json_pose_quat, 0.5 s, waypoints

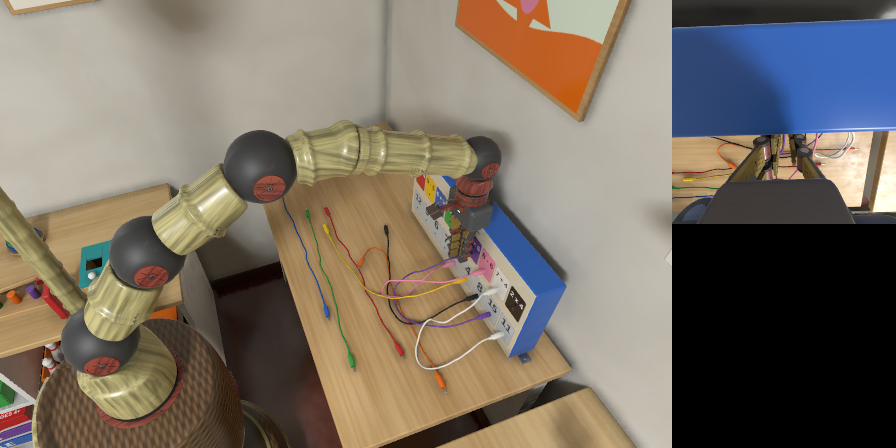R 779 -108 167, 3 0 -100, -17 -99 0, 11. Camera 242 -584 989, 29 62 -72, 88 -48 -6
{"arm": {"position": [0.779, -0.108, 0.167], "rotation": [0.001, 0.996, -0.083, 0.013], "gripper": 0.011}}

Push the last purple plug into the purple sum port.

{"arm": {"position": [0.789, -0.110, 0.169], "rotation": [0.002, 0.996, -0.083, 0.024], "gripper": 0.000}}
